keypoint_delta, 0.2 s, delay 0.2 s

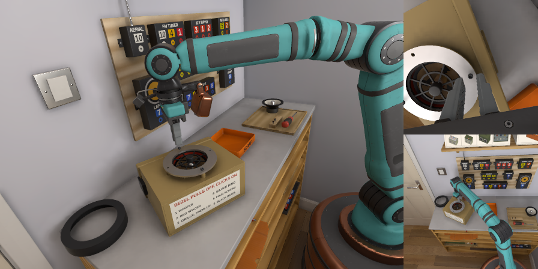R -105 301 567, 0 100 0, -36 0 93, 18. Camera 1301, -5 46 89, 99 10 0

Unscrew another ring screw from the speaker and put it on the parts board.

R502520501
